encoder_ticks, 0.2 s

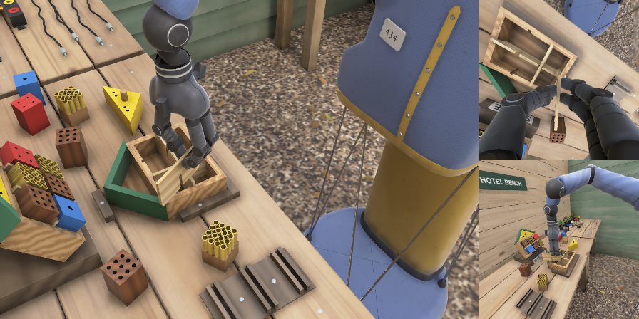R joints 122 34 -111 123 -70 21 63, 621 -100 151, -1 6 -100, -43 90 6, 0, tips 0 -13 176, 15 9 177, -15 9 178. Torso joints 599. Camera 899 483 797, -39 -57 -72, -83 56 1
3439,2438,787,3451,1249,2290,2766,0,0,-13,176,15,9,177,-15,9,178,599

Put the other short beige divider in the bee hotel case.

3453,2498,779,3494,1232,2280,2921,0,0,12,163,15,-9,168,-15,-10,169,599
